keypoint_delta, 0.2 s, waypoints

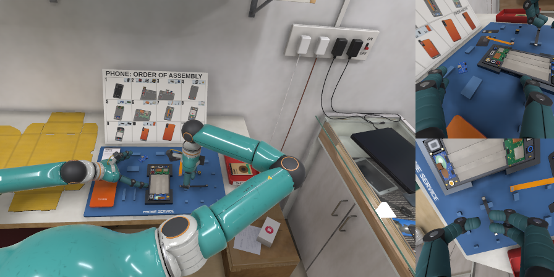R 16 796 677, 0 100 1, 15 -1 99, 12, tips 0 -15 129, 12 15 130, -12 14 130. L -180 812 729, 67 49 56, 55 17 -81, 126, tips 0 74 145, 12 -74 147, -12 -74 147. Base. Camera 849, 7 65 75, 99 -11 0

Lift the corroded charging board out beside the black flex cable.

R474501486491499508509499492t500502499i500497499m500498499 L506505499497502505494498502t500503499 B500500500
